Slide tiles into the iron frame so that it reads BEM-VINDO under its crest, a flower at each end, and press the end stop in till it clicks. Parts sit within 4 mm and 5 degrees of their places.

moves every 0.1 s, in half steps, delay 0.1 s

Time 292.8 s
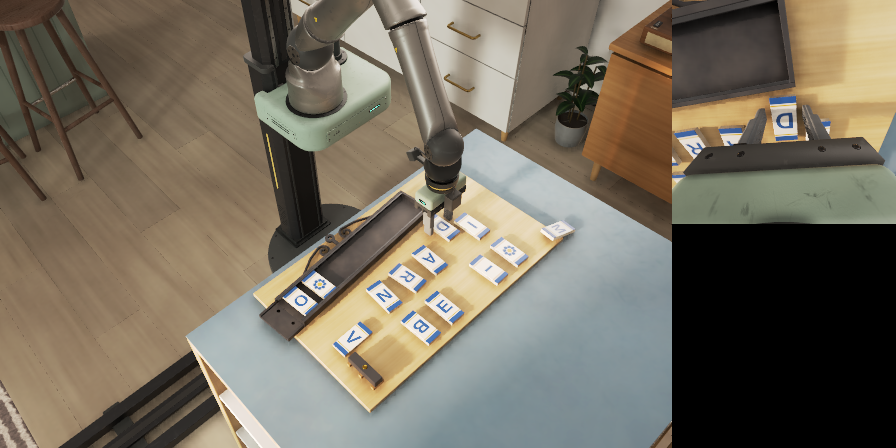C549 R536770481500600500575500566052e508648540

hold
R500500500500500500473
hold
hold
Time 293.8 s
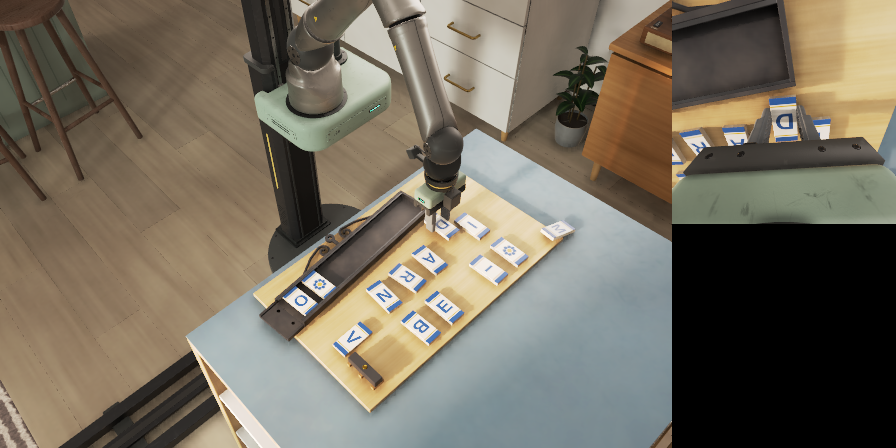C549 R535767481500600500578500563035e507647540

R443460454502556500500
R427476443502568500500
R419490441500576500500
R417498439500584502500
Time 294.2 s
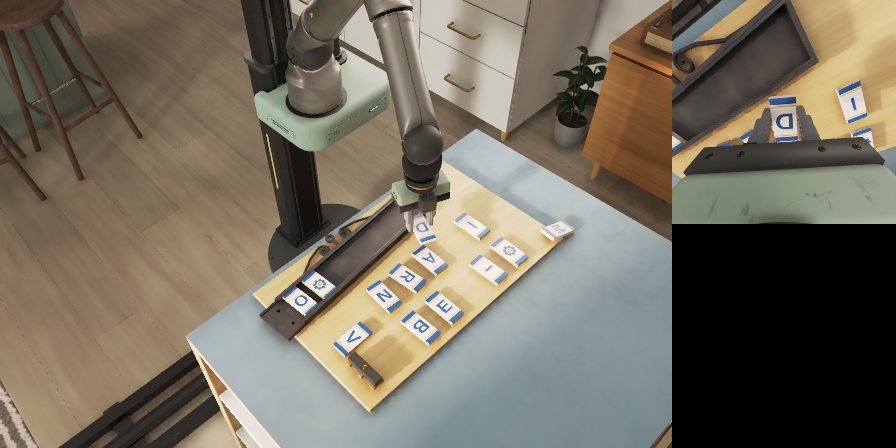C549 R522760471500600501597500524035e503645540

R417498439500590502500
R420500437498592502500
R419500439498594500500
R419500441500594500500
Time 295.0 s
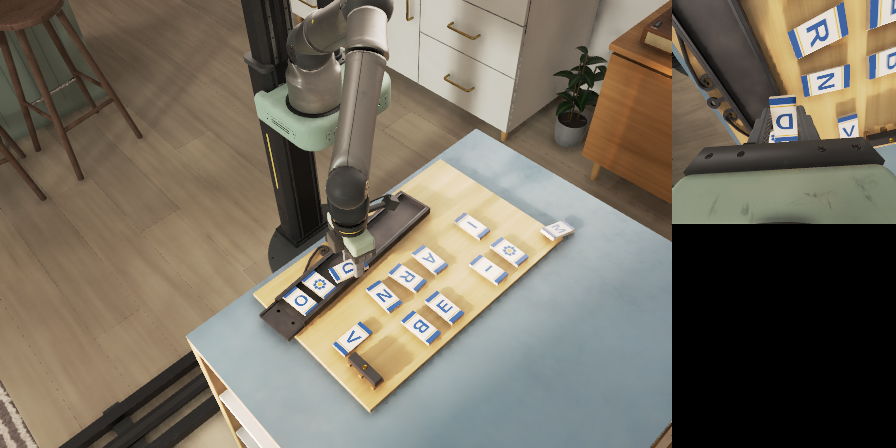C549 R486759445500600501538501408035e502658524

R419500439500590500500
R417500439500588500500
R417502439498582502500
R419508439498574502500
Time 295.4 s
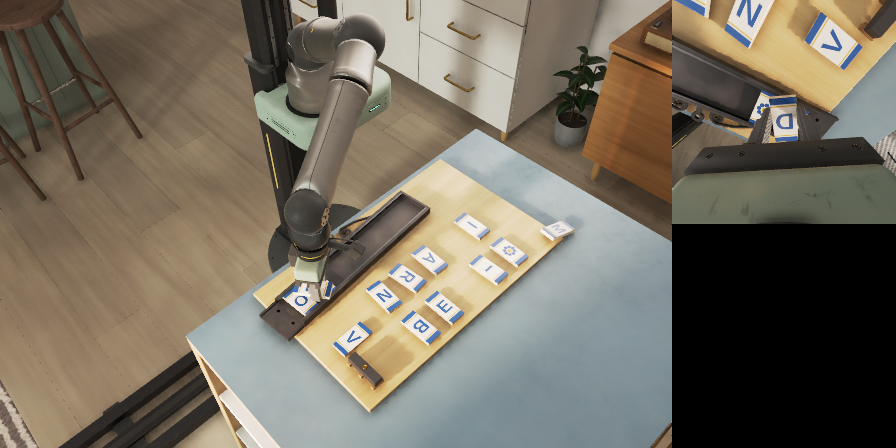C549 R468759431500600501472501404035e497669513

R426514445498566500500
R446524459498548500500
R466528476500530500500
R486526489500516500500
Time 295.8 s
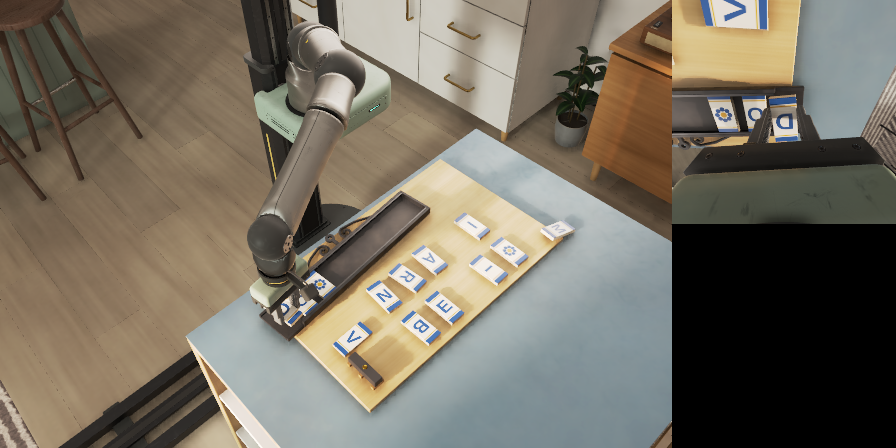C549 R454763421500600500434500425035e487681503

R497520497
R500510500
hold
R500500500
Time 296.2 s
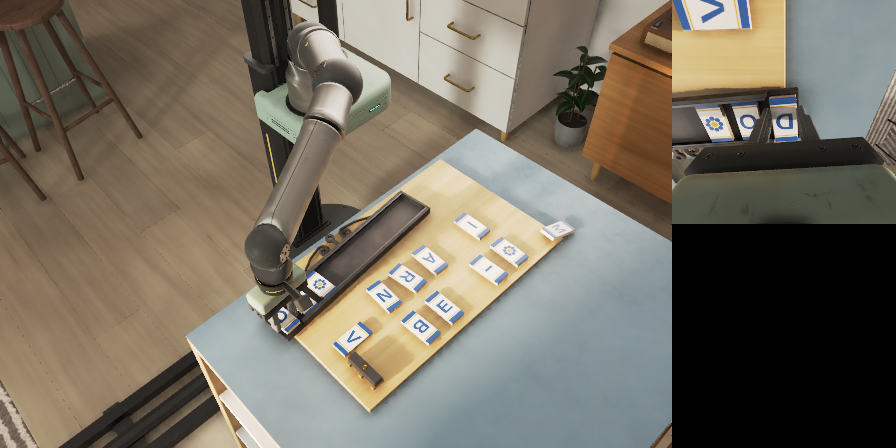C549 R453767420500600500431500428035e485685502

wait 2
R500508500
R500514500500500500510
R500512500500500500508
hold
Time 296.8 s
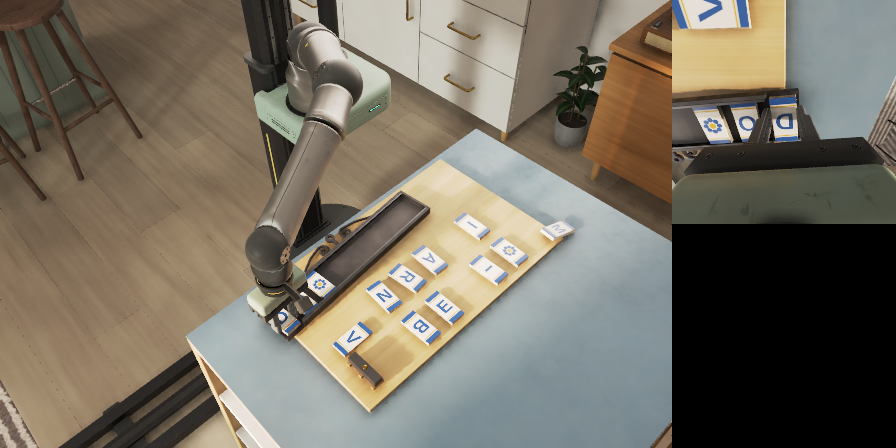C549 R453768420500600500431500428037e485686501

hold
R500500502
R492498508
R488498516
R498500520
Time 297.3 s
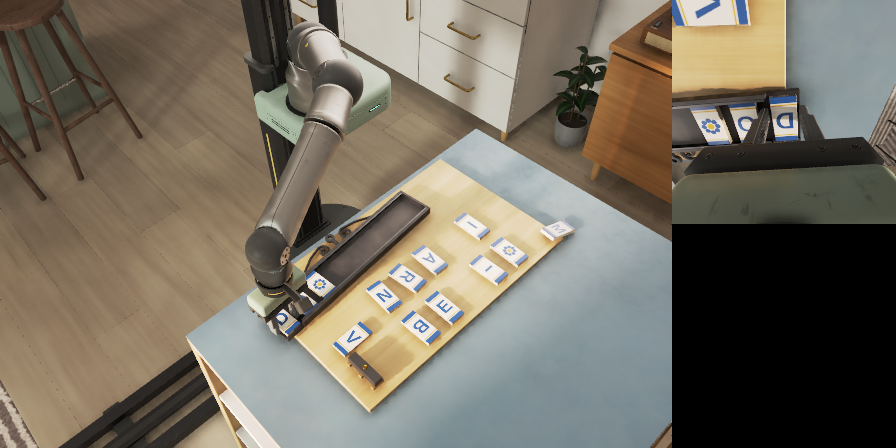C549 R453769421500600500431500428043e486685501

R514500521
R531498534
R543500545
R538500539e543474528
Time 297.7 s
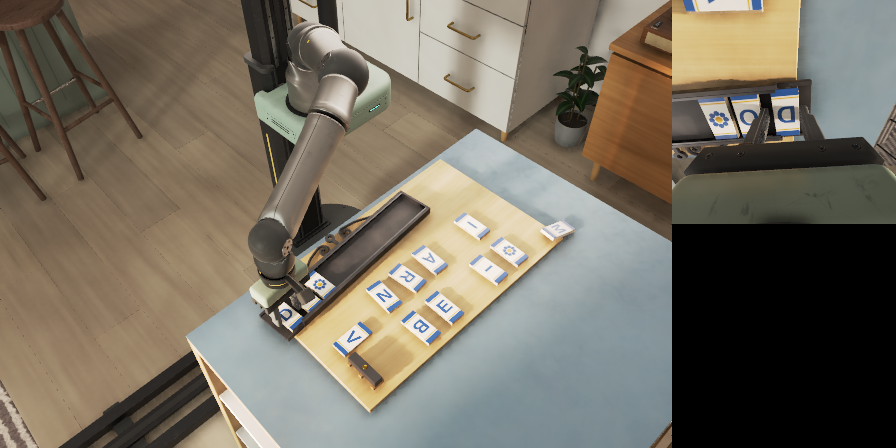C549 R455769427500600500431500428043e490680505

R524500528
R513500515
hold
hold
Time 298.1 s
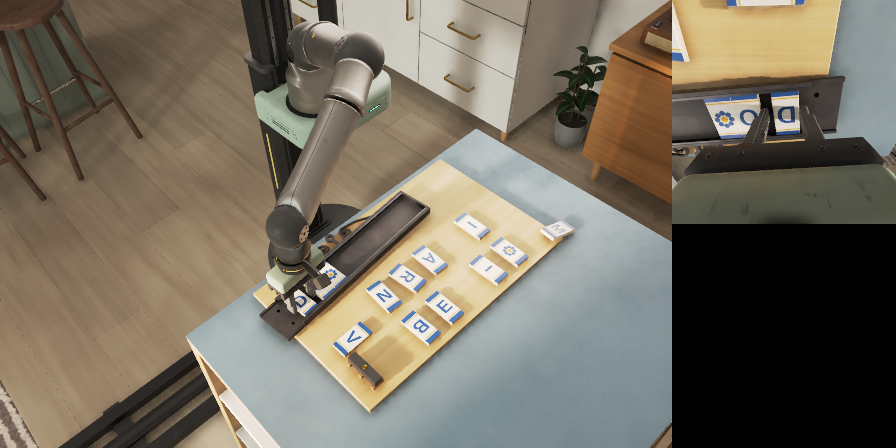C549 R461769433500600500431500428043e496676509

hold
R504476499500500500509
R515454499500502500500
R547454502500506500500
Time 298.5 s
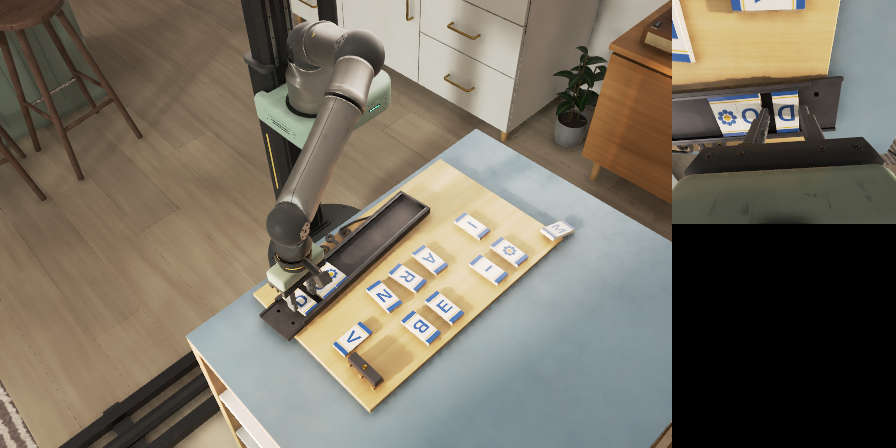C549 R462765433500600500430500428052e497675509

R579470503500510500500
R599484506500512500500
R601494506500512500500
R603500505500512500500
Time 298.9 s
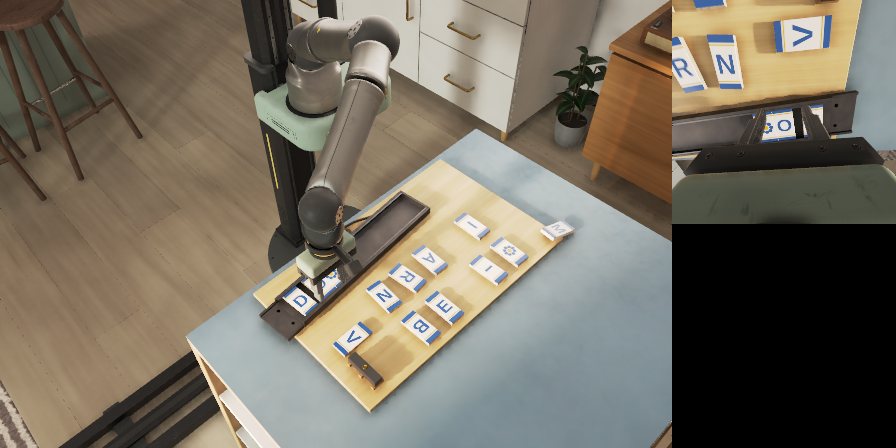C549 R479759434500600500425500434052e504672515

R602504504500512500500
R587510505500510500500
R565514502500506500500
R538518502500504500500
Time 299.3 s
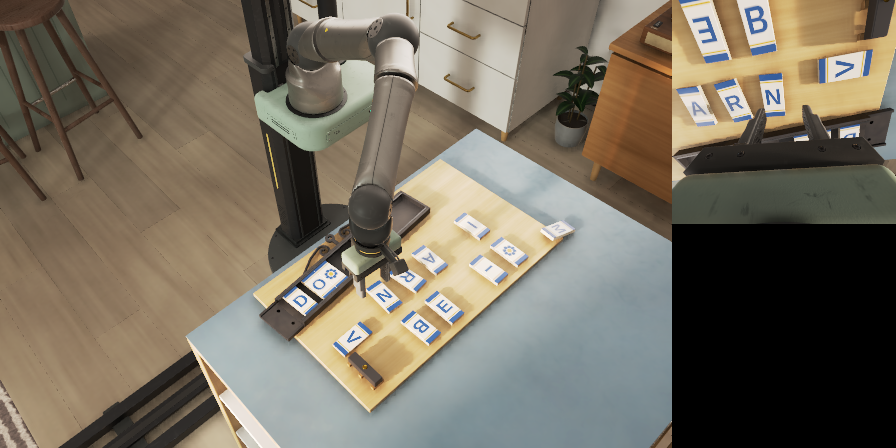C549 R500761435500600500420500440052e514674519

R518522502
hold
hold
R498500500
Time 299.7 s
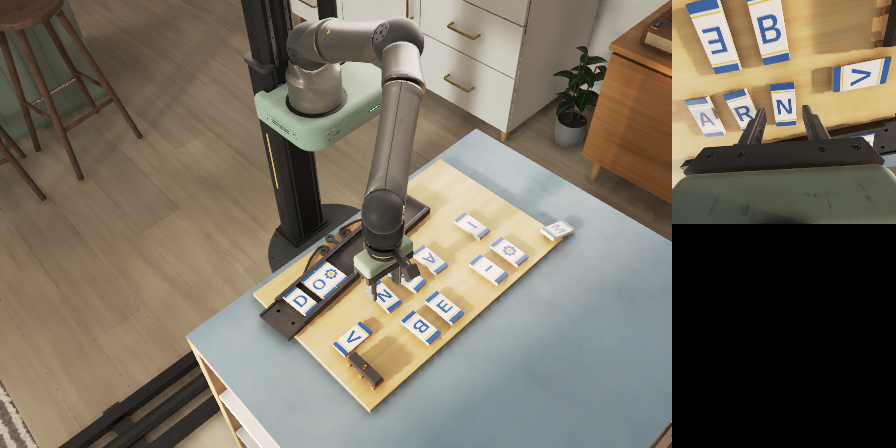C549 R503764435500600500419500441052e516676519

hold
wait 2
R500518500
R500534498
R500532498e506520493
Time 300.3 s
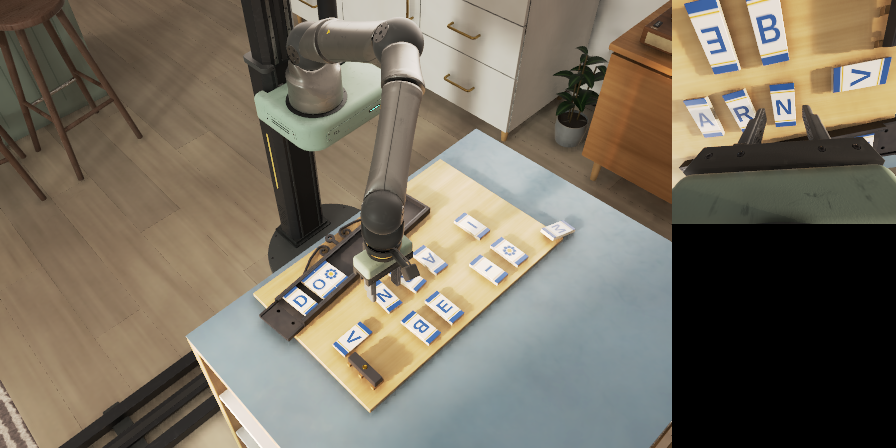C549 R503765435500600500419500441052e516677519

R500518500e507512497
R500508500e502504498
Re500502500
hold
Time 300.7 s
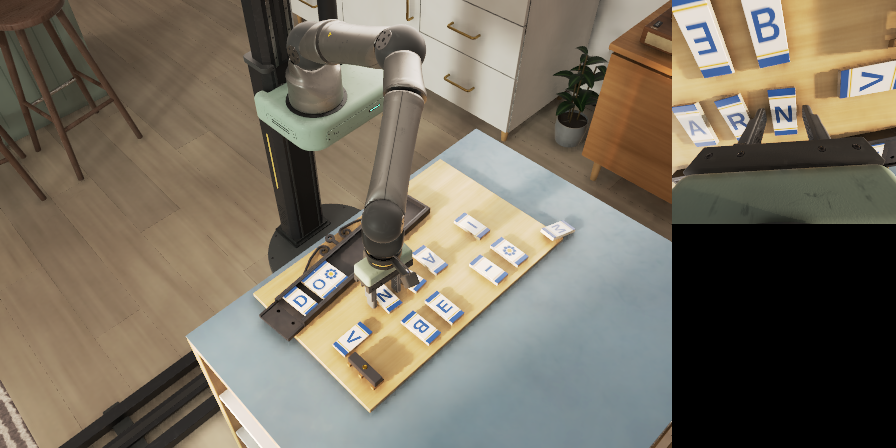C549 R503770434500600500419500441052e517679518

R502500502500500500473
hold
R500500500
hold
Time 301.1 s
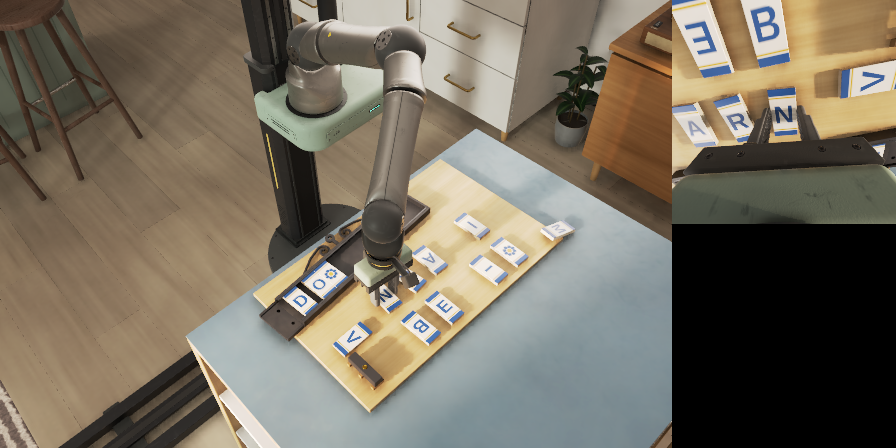C549 R503770435500600500419500441035e517680518

hold
hold
R496478499
R490456498500498500500
R465450492500496500500
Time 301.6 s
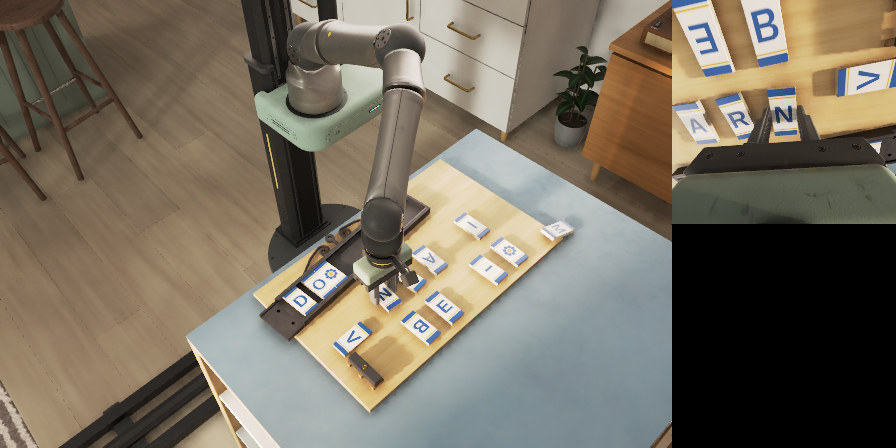C549 R503767434500600500420500441035e517679518

R436458484500494500500
R415472479500492498500
R409486478500492500500
R407496477500492500500
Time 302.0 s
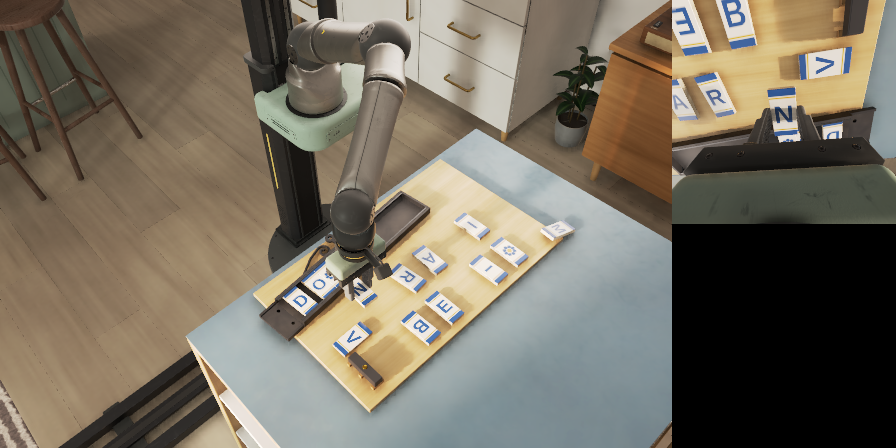C549 R488759431500600500423500437035e510675516

R407500477500490500500
R405502477500490500500
R407504477500492500500
R411508478500492500500e449524470
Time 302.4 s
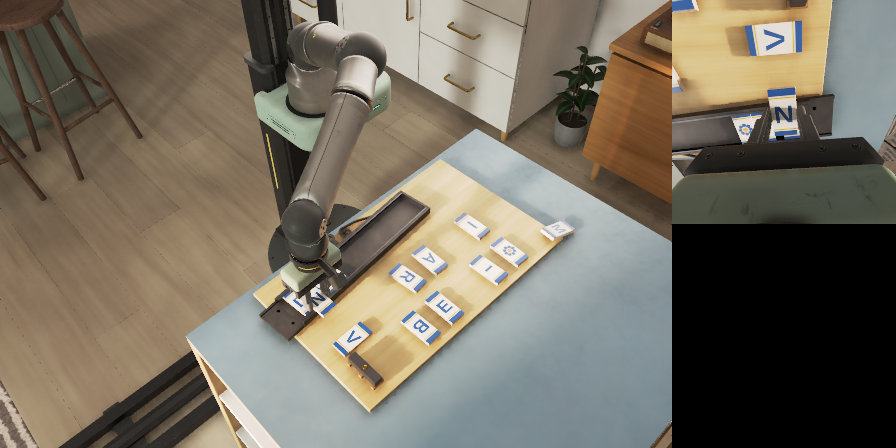C549 R467760426500600500427500431035e497676509

R416514481500494500500
R442524485500496500500
R469528493
R488524497498498502500
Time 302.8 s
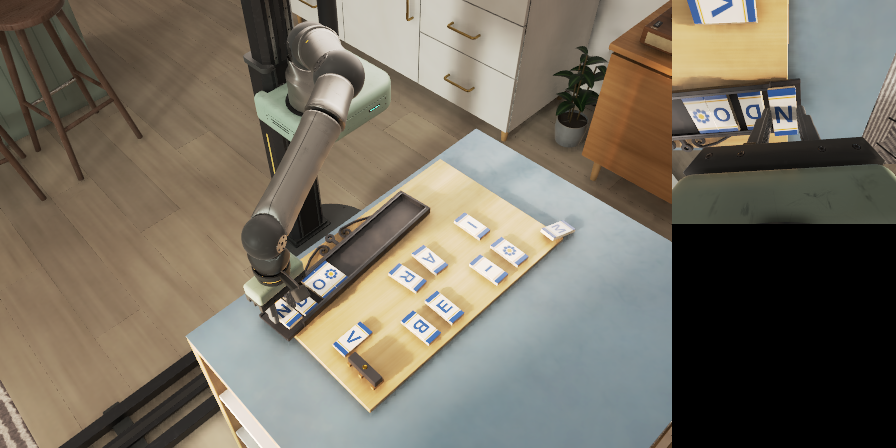C549 R452764423500600501430501428035e487682503

R496518499
R500510500500500500500
hold
hold
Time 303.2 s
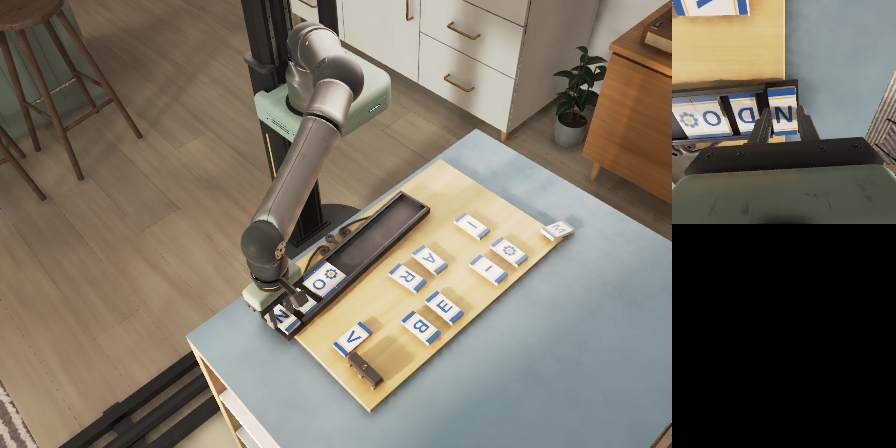C549 R451767422500600500431500428035e486684502

R500506500
R500514500500500500510
R500512500500500500508
hold
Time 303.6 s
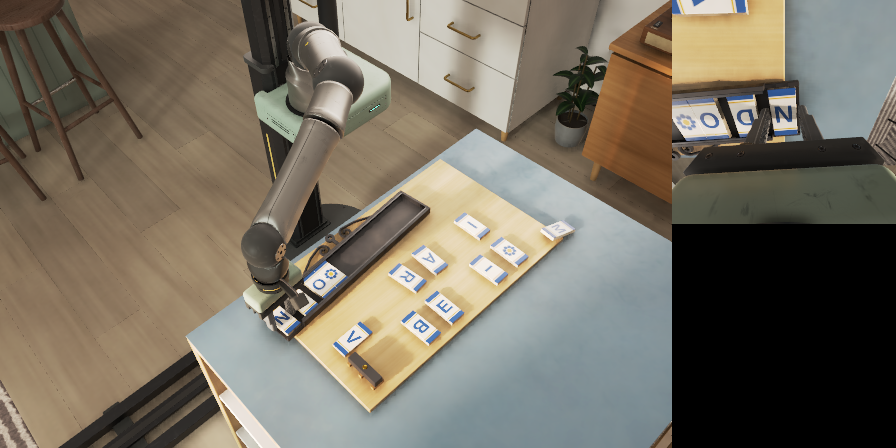C549 R451769422500600500431500428045e486684502

hold
R502500502
R508500510
R518498518
R534498532
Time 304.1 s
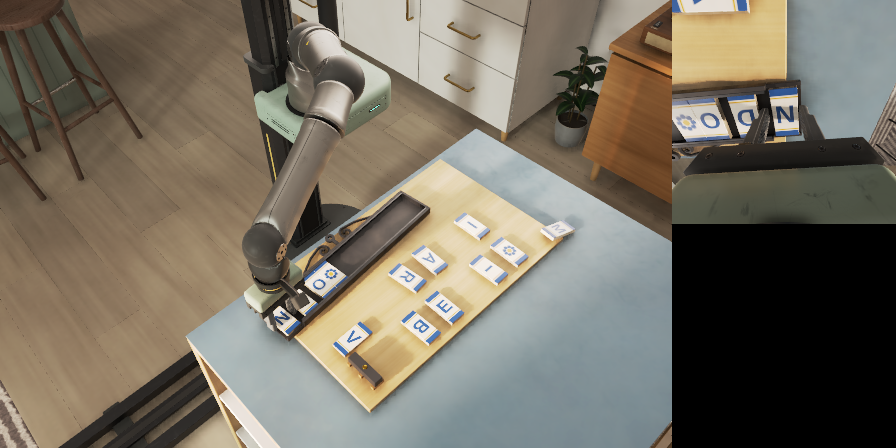C549 R452769423500600500431500428043e487684502

R543500545
R538500539
R524500528
R511500515
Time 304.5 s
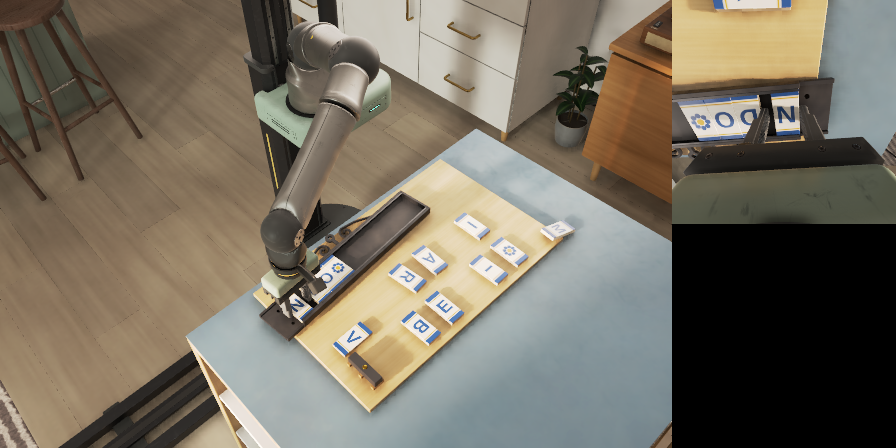C549 R460769431500600500431500428043e495677508

hold
hold
hold
R506476501500500500509
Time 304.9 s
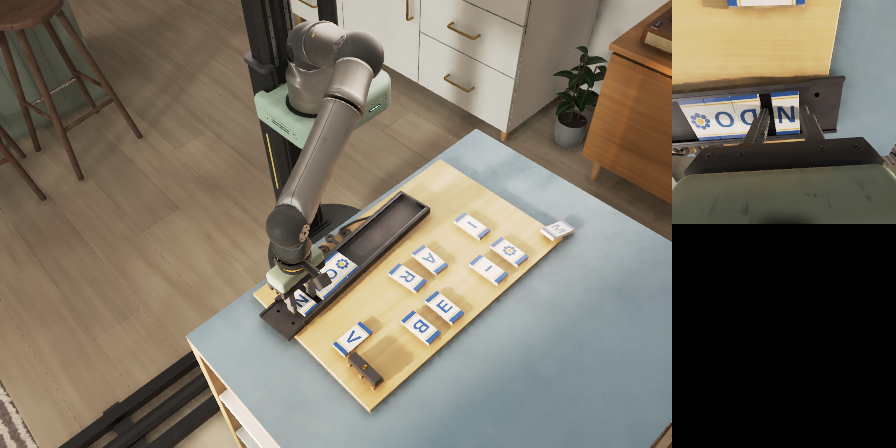C549 R461769433500600500431500428043e496675509

R515454507
R546452523
R576468537500502500500
R592484547500504500500e560470550
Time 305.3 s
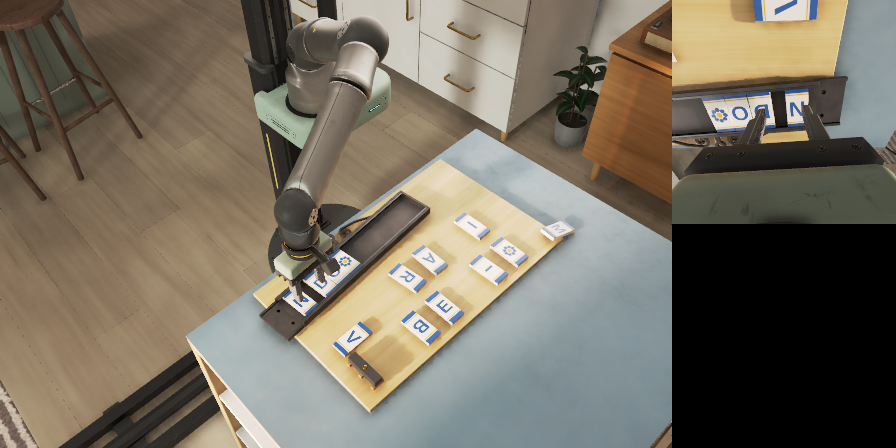C549 R468761436500600500430500428052e499670513

R593494550
R596500548502502500500
R598500548502502500500
R596500548500504500500
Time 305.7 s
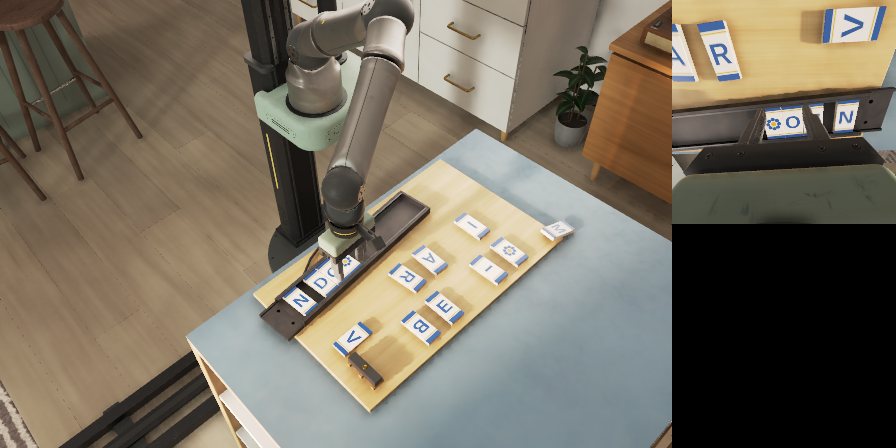C549 R489759447500600500429500430052e512664525

R595500550500504500500
R595500550
R596500548500502500500
R596500548500504500500e542500552
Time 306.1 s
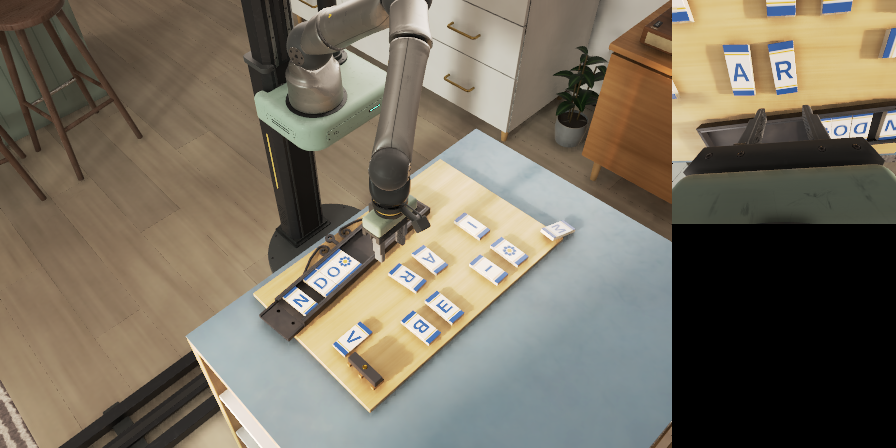C549 R510759457500600500427500431052e522661536

R598500548500504500500e542502552
R597500550e536502549
R595500550502502498500e532504548
R596502548502504498500e531508546
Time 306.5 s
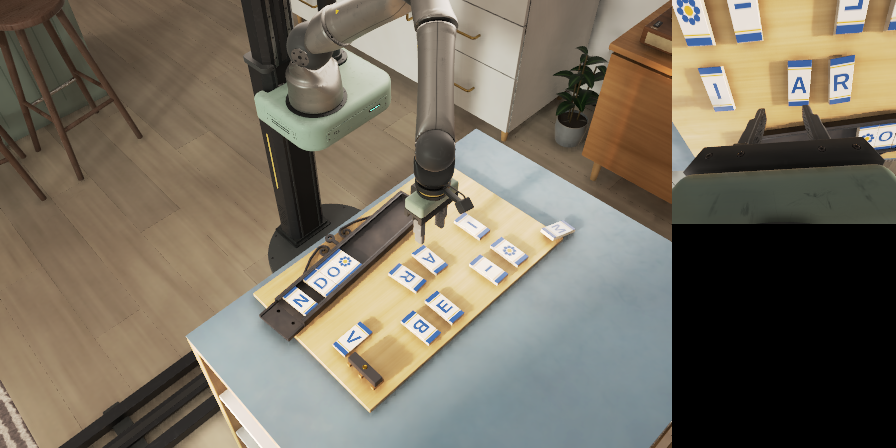C549 R532759468500600500426499433052e530660548

R594504546
R581508541500502500500
R564514533
R539520519
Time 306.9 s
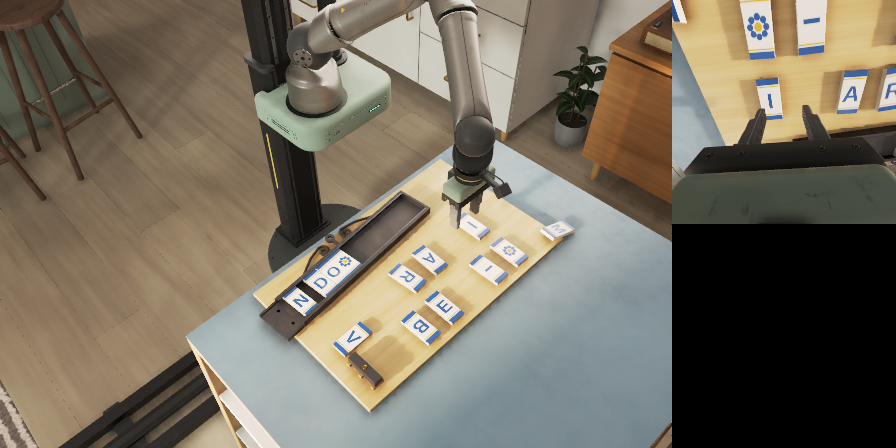C549 R551761477500600500424500435052e537663557

R517522508
hold
R500504500
hold
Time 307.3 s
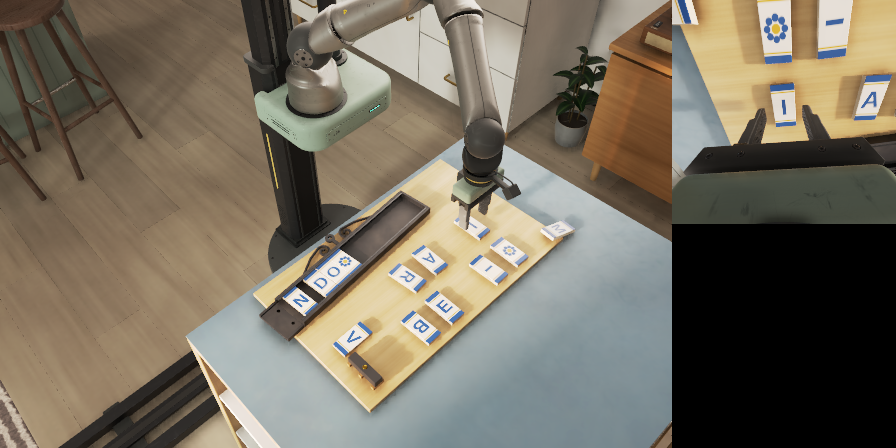C549 R555764479500600500424500435052e539665559

hold
R500518500
R500534502
R500532502
R500518500
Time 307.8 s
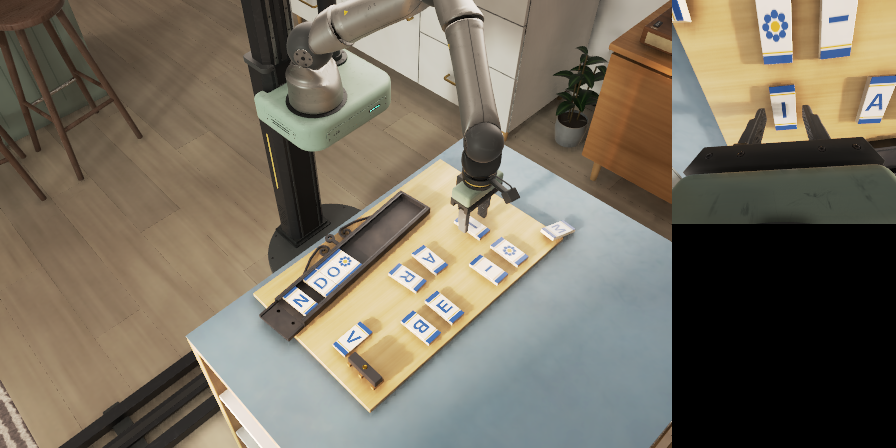C549 R555768479500600500424500435052e540667558

R500508500
hold
hold
R500500500498500500473
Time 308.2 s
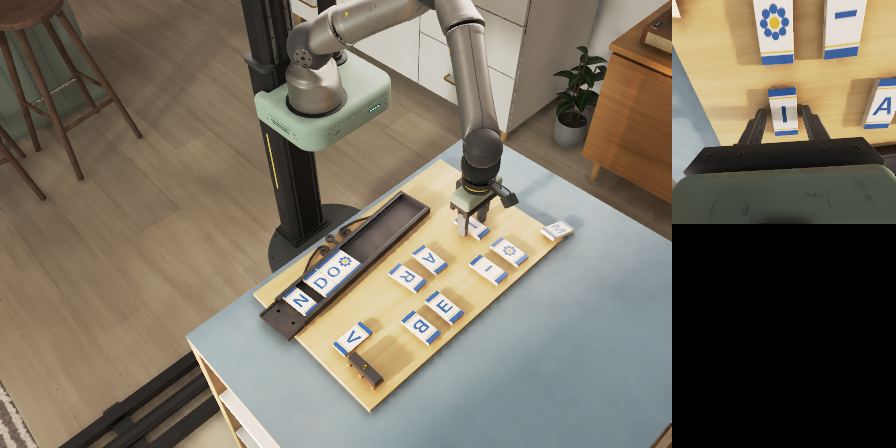C549 R555770479500600500424500435052e541668557

hold
hold
hold
hold
hold
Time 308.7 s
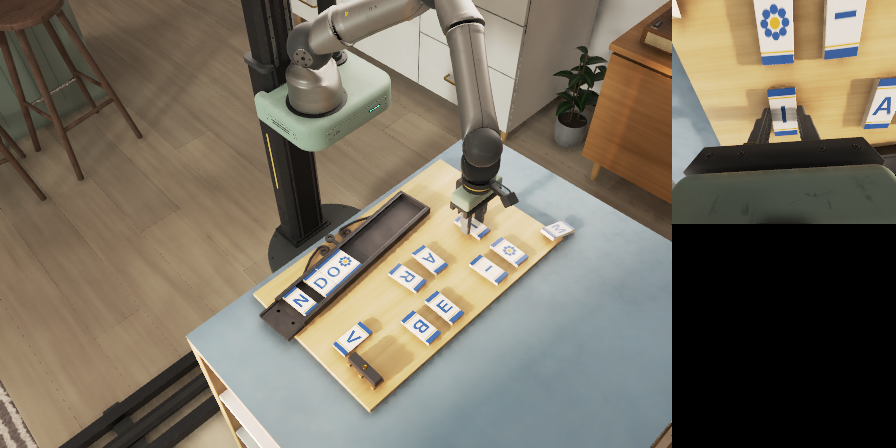C549 R555770479500600499424500435035e541667558

R497476497
R489452493500498500500
R462448479
R435460463
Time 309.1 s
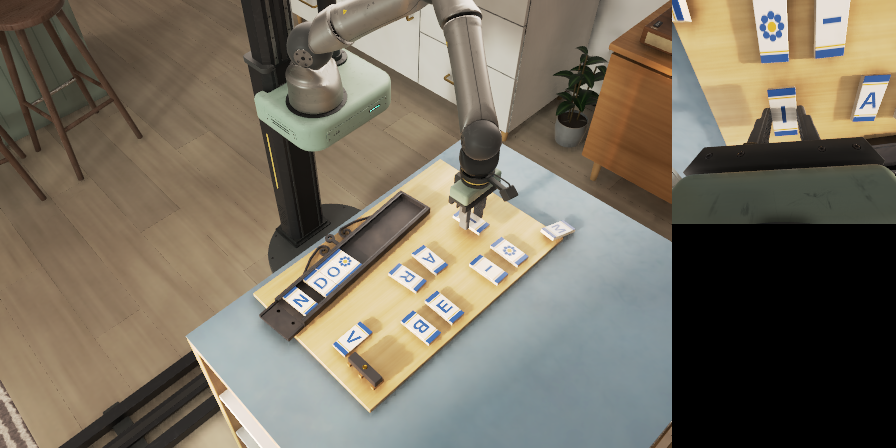C549 R553764478500600499425500434035e539665558

R414476452502498500500
R409490449
R409498449
R409498449500498500500e474504453
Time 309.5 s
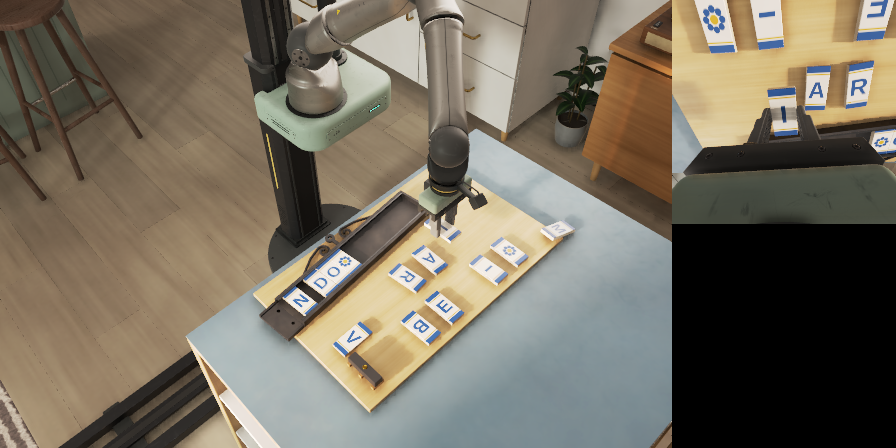C549 R534760468500600500425500433035e532661550

R409498449
R409502447498498502500
R409502449498498500500
R409500449500496500500
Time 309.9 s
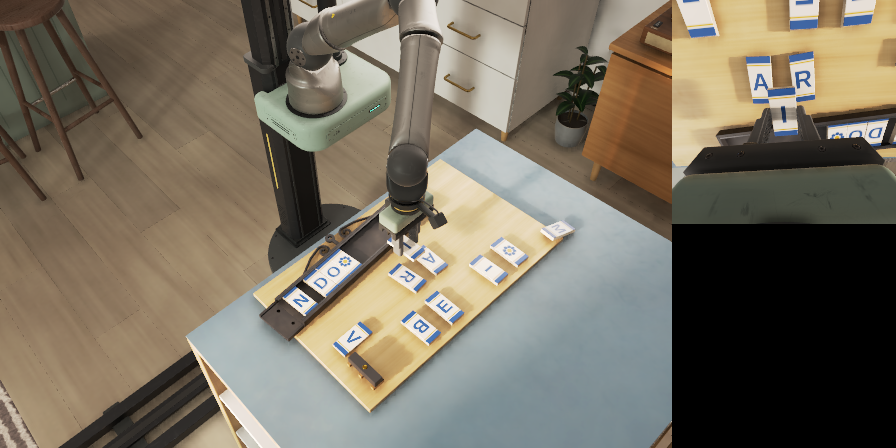C549 R514759457500600500427500432035e525662540

R407498447
R407500448500498500500
R409500449
R409500449500498500500
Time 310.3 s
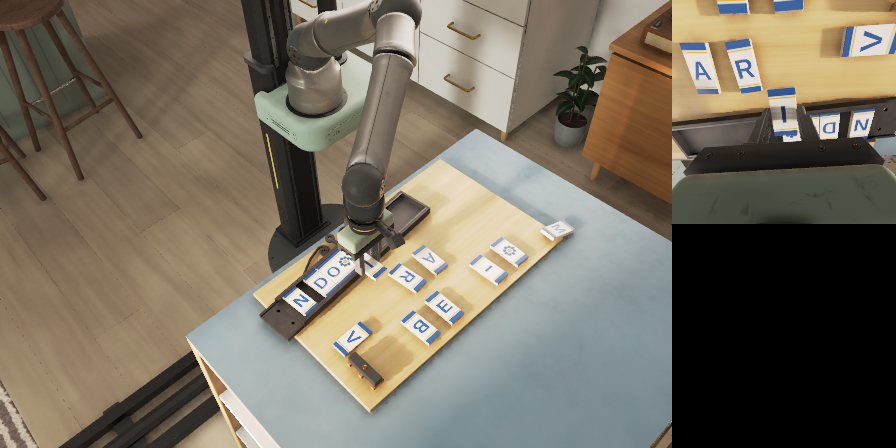C549 R493759446500600500428500431035e516664528

R409500449500496500500
R409500449
R409500449498498500500
R409500449e443536450
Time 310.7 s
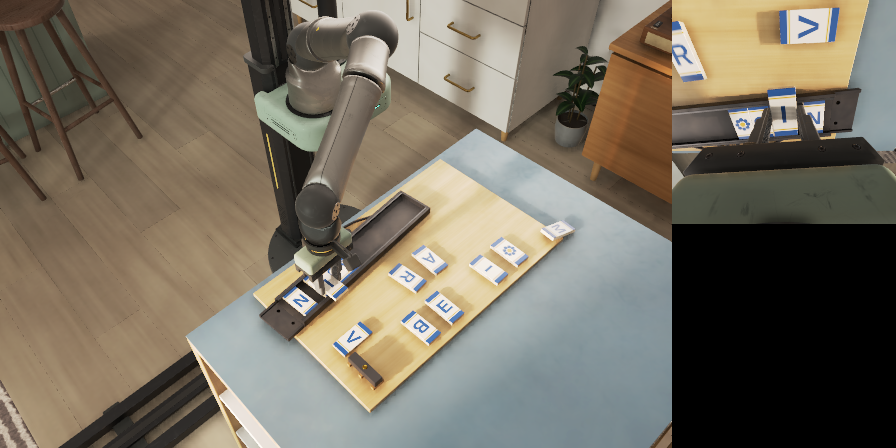C549 R473759435500600500429500429035e503670516

R411506449
R418514453500498500500
R438522466
R464530480
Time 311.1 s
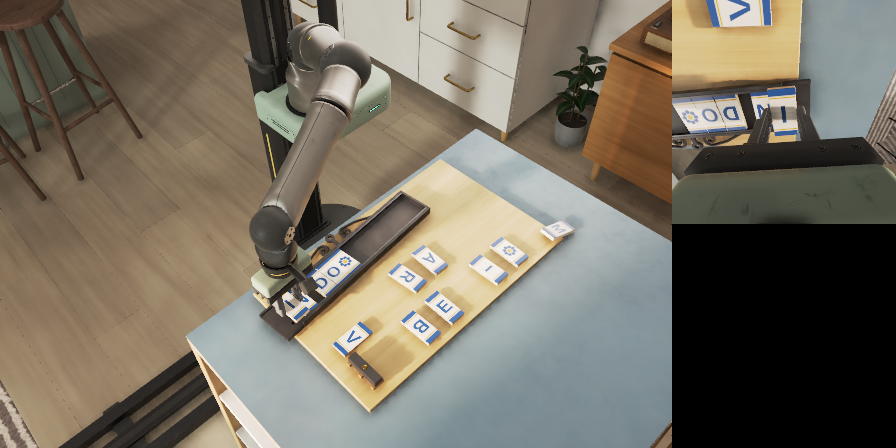C549 R454761424500600500430501428035e490678506

R486528491
R495520497
R498510500
hold
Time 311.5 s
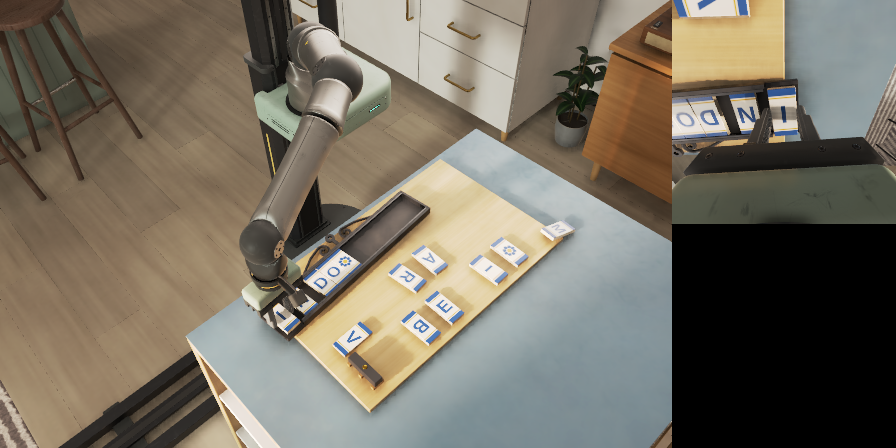C549 R451767422500600500430500428035e486683502

hold
R502508500
R502514500500500500510
R500512502500500500508
hold
